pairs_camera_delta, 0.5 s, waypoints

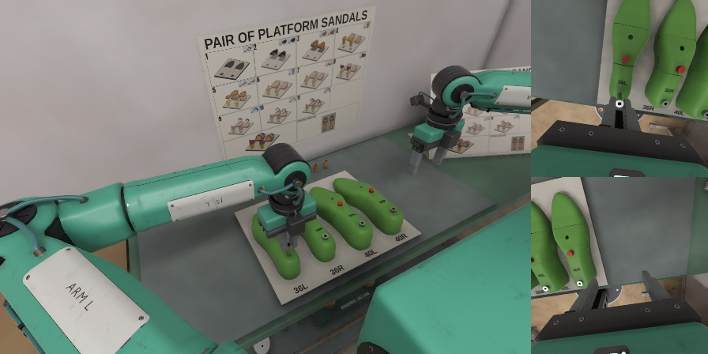R 421 -32 697, 8 78 63, 90 -32 28, 80. L 51 148 590, 8 78 62, 91 -32 28, 14. Base. Camera 614, -8 -78 -62

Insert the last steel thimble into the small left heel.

R: position x=+0 y=+0 z=+0 | L: position x=+1 y=+2 z=+2 rotation rx=-2.2 ry=-20.4 rz=-16.3 grip=-14 | base forward=+0 left=+0 turn_left=+0.0
